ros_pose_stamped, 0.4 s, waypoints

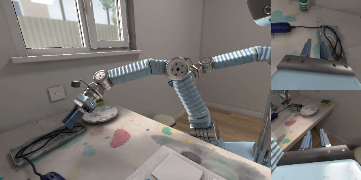R 269 315 155, -3 91 -42, 100 4 0, 30. L -47 789 104, -56 57 -60, 72 69 -1, 32. Camera -481 493 348, 96 5 -28, 3 -100 -7
right_pose: {position: {x: 0.2690, y: 0.3150, z: 0.1554}, orientation: {x: -0.585, y: -0.608, z: -0.374, w: 0.385}}
right_gripper: {position: 0.0295}
left_pose: {position: {x: -0.0471, y: 0.7889, z: 0.1039}, orientation: {x: -0.352, y: -0.823, z: -0.172, w: 0.412}}
left_gripper: {position: 0.0316}

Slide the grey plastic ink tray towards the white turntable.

right_pose: {position: {x: 0.2690, y: 0.3155, z: 0.1549}, orientation: {x: -0.585, y: -0.608, z: -0.374, w: 0.385}}
left_pose: {position: {x: -0.0349, y: 0.7267, z: 0.1494}, orientation: {x: -0.421, y: -0.781, z: -0.221, w: 0.404}}
left_gripper: {position: 0.0376}
